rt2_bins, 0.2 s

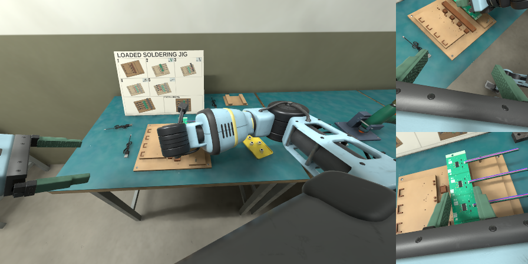R 575 -112 71, 71 -26 -65, -34 -94 1, 39. L 479 165 179, 21 -74 -64, -96 -27 0, 110. Base. Head -23 46. Camera 214 -31 448, 64 -27 -72, -38 -92 0

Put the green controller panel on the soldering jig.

0 125 140 115 128 128 128 187 128 128 128 128 128 128 0 128 128 128 128 128
